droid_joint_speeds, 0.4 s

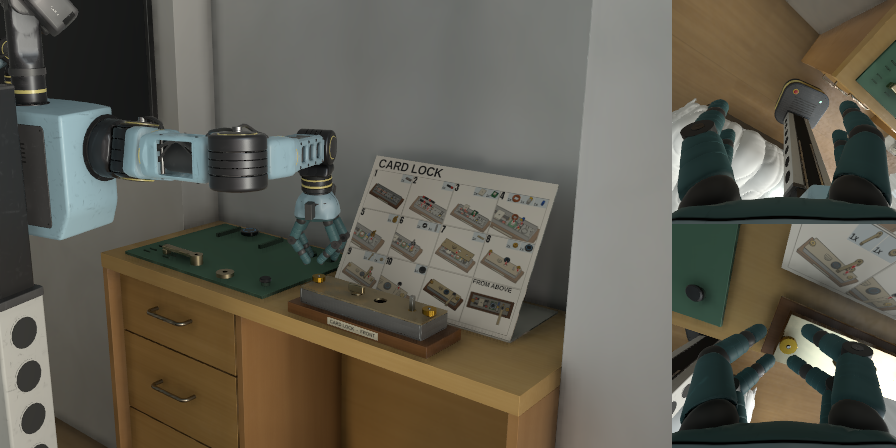R joints 78 113 -82 124 -88 81 -88, 307 -469 103, 6 1 -100, 16 -99 0, 35, tips 19 -26 131, 19 26 131, -19 11 126, -19 -18 129. L joints 132 86 -99 134 -64 111 -15, 298 301 257, 0 0 -100, 39 -92 0, 112, tips 19 66 131, 19 -66 131, -19 -66 131, -19 66 131. Torso joints 654. Base. Camera -1067 -1218 613, 85 44 -27, 46 -89 0

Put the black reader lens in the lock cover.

[0.17, -0.29, 0.21, 0.18, 0.12, 0.42, 0.47, 0.73, 0.000, 0.005, 0.000, 0.000, -0.007, 0.000, 0.000, 0.006, 0.002, 0.000, 0.001, 0.002, 0.01, 0.00, 0.01, 0.00, 0.01, 0.01, 0.00, 0.00, 0.000, 0.000, 0.000, 0.000, 0.000, 0.000, 0.000, 0.000, 0.000, 0.000, 0.000, 0.000, -0.003, 0.000, 0.000, 0.000]
